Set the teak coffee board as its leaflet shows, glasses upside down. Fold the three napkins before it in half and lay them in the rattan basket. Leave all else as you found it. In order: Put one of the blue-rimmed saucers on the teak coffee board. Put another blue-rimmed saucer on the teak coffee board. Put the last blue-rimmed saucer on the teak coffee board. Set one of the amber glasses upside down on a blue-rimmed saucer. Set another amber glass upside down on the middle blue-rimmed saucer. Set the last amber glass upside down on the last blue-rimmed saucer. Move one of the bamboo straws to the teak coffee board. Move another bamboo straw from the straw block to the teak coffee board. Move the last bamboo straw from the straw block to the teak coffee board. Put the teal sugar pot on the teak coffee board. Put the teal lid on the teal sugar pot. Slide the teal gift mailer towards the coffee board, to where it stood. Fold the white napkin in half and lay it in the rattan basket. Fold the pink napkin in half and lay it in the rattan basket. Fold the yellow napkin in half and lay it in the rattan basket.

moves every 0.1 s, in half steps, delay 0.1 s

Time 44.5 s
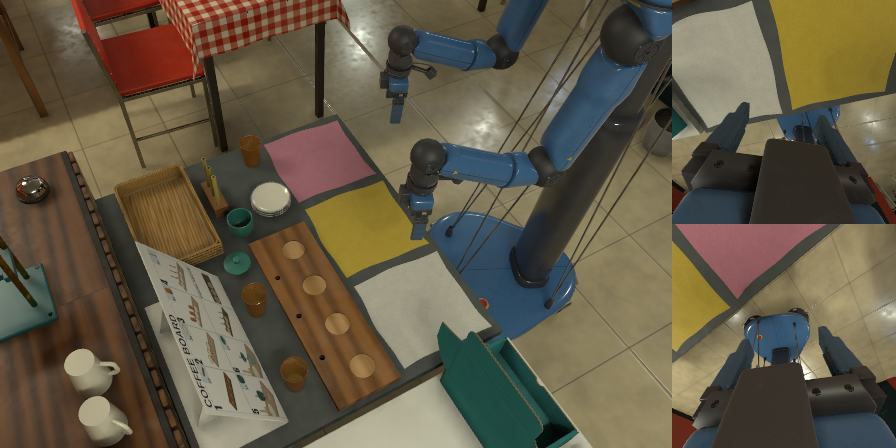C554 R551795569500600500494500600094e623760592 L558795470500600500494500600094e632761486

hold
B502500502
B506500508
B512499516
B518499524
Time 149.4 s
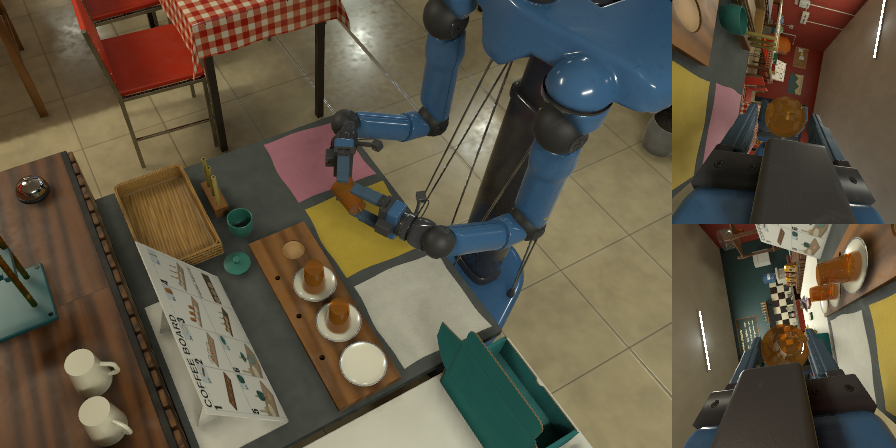C554 R514784484496500400501600500059e582812577 L520784479415500553500400500072e636811483

L500500500500500500497
L500500500500500500497
hold
hold
L500500500500500500497
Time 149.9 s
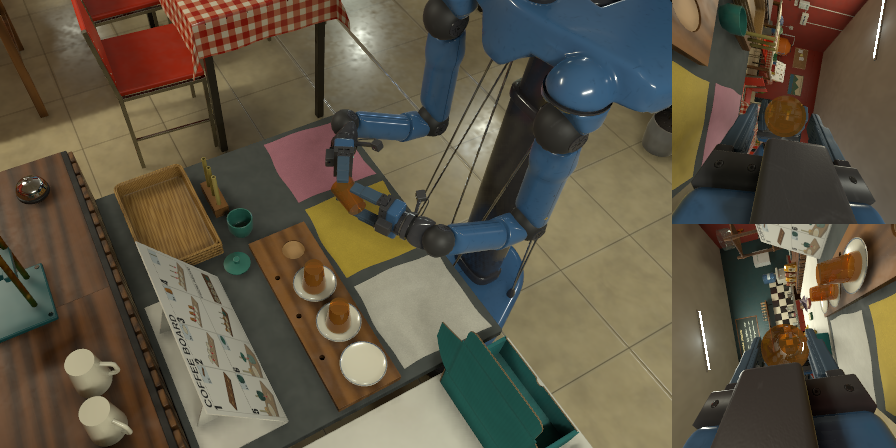C554 R514784484496500400501600500059e582812577 L519784479415500552500400500069e636811483

hold
hold
L500500500500500500495
hold
L500498500500500500495
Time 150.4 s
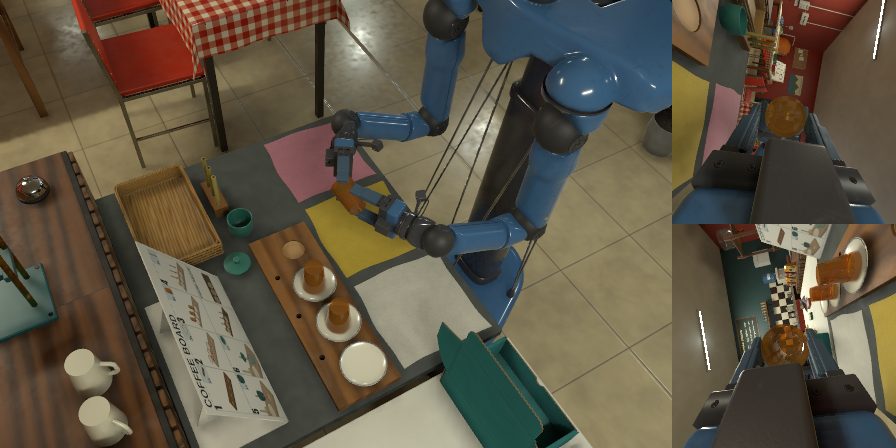C554 R514784484496500400501600500059e582812577 L519785479415500553500400500064e636811483

hold
L500500500500500500495
hold
L502500501502500501495
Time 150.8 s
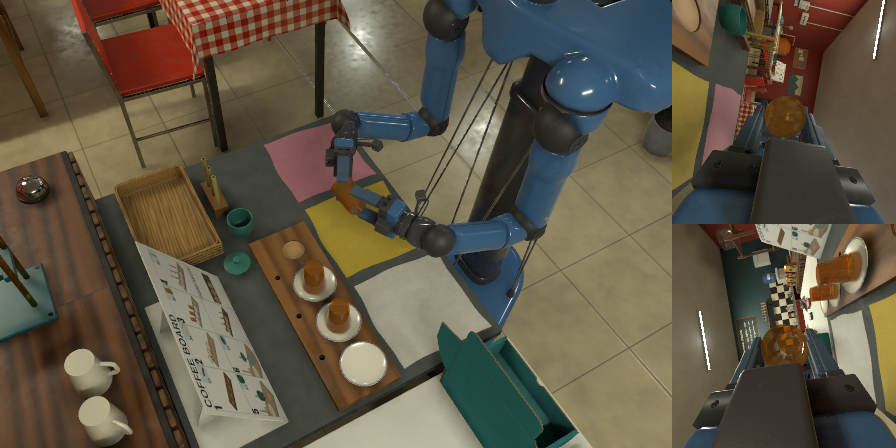C554 R514784484496500400501600500059e582812577 L519785479415500553500400500054e636811483

hold
L500500500500500500495
hold
hold
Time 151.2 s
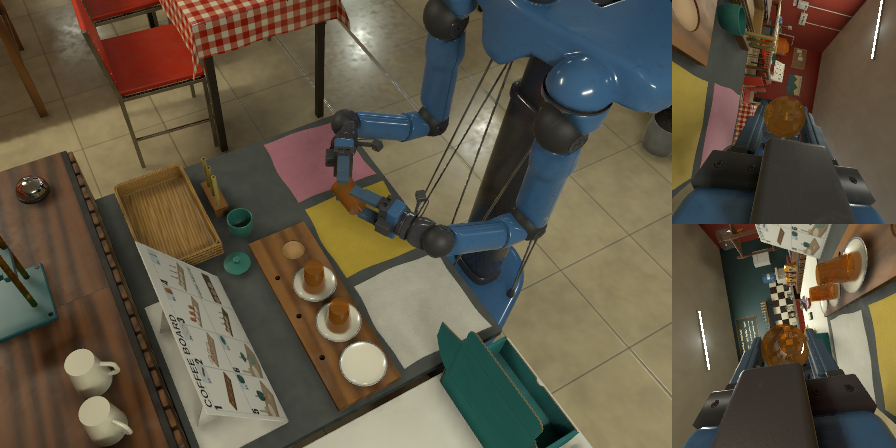C554 R514784484497500400501600500059e582812577 L519784479415499552500400499051e636811483

hold
R500498500499500502521
hold
R500498500500500500500
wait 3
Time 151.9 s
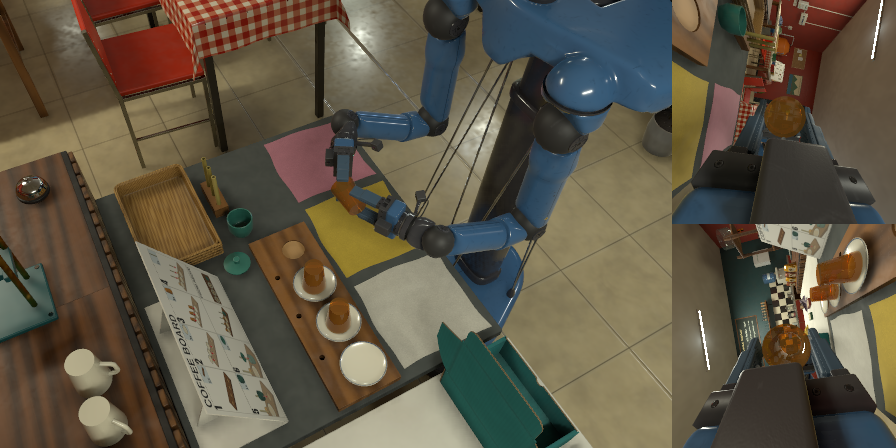C554 R514784484497500400501600500080e582812577 L519785479415500552500400500051e636811483

hold
hold
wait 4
R490500520
R481500538
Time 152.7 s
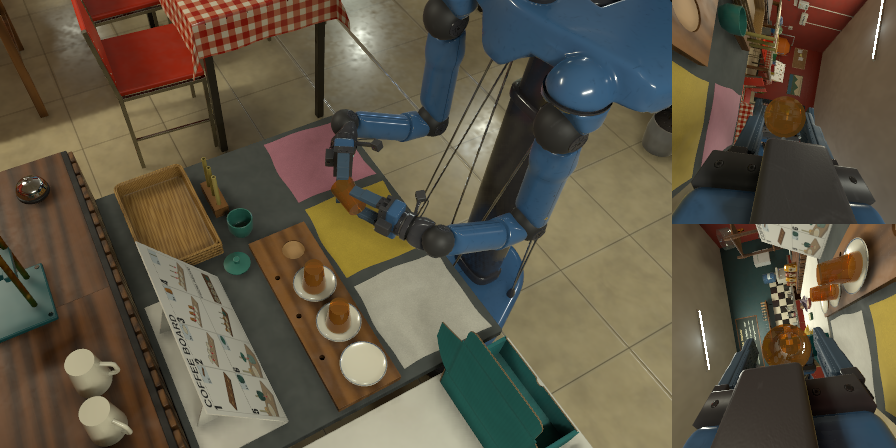C554 R513784484497500400501600500080e582812576 L519785479415500552500400500051e636811483

R478500546
R479500542
R486500525
hold
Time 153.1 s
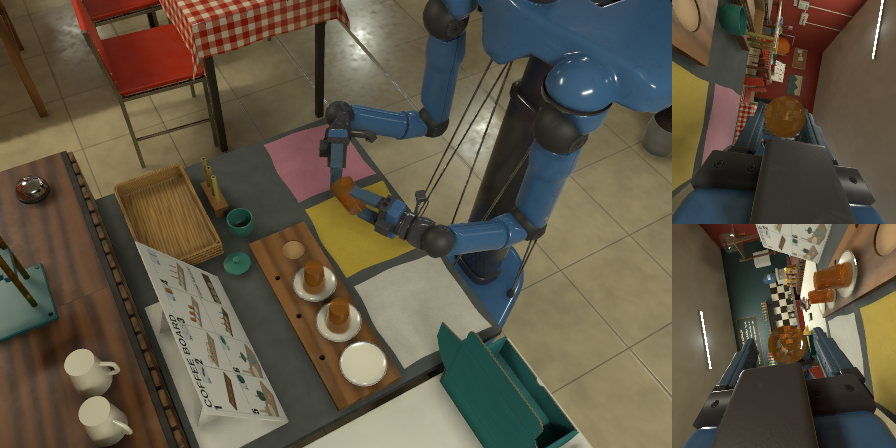C554 R509784494497500400501600500080e582812575 L519785479415500552500400500051e636811483

hold
hold
R490500503505500504497 L506500485494500498500
R479502504511502508495 L511502468488500493500
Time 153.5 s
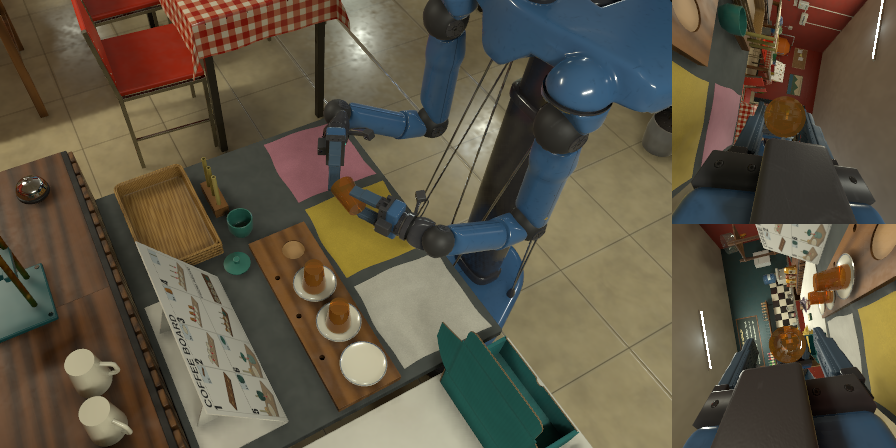C554 R508784494497500400500600500080e581812575 L520785478415500553500400500051e635811483

R468504506519502512500 L515506451480500490500
R460504507522502514500 L519506439475500486500
R457506507524502515495 L522506431474500485500
R457506507525504516500 L520506430474502485500
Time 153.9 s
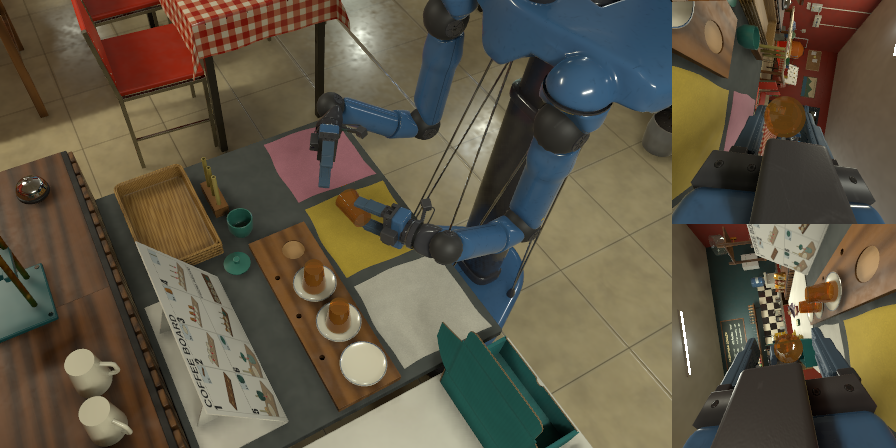C554 R499785495494516401489598517070e572812572 L524786465416518551490402519051e629812480

R456504509525504516496 L522506431472502484500
R456504509524502515500 L523508430471500486500
R456504509524502515496 L523506430472500487500
R456504509525504516500 L521506428474500485500
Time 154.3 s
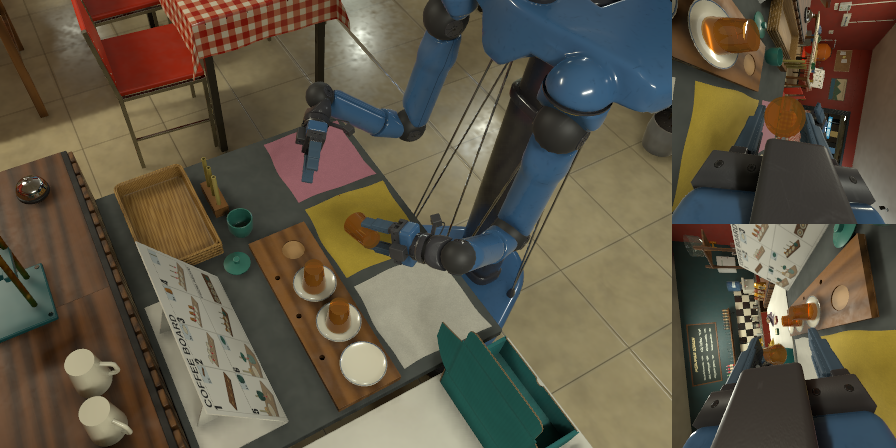C554 R489786497489533406478591535062e561811569 L529788449419537546480410538051e620811471

R456504509525504516496 L519508432472500484500
R456504509525502516500 L517508435471500486500
R457504510525502516496 L511508443472498487500
R456502512524502515500 L506510449471498488500
